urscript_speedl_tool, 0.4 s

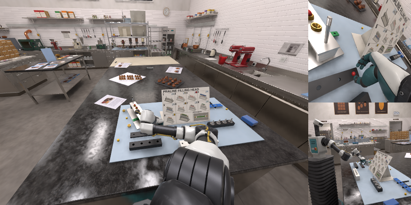R 9 597 532, -1 100 0, 60 0 80, 28, tips 15 25 124, 24 68 125, 6 68 126, -10 40 66, -21 39 59. Base. Head -58 34. Camera 666, 0 57 82, 100 0 0

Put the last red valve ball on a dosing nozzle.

speedl(in_tool([0.001, -0.002, 0.009, 0.00, 0.00, 0.00]), a=5)
rq_move(179)
set_thumb([0.000, 0.000, 0.000])
set_index([0.000, 0.000, 0.000])
set_middle([0.000, 0.000, 0.000])
set_ring([0.000, 0.000, 0.000])
set_little([0.000, 0.000, 0.000])
set_base([0.000, 0.000, 0.000])
set_head([0.00, 0.00])
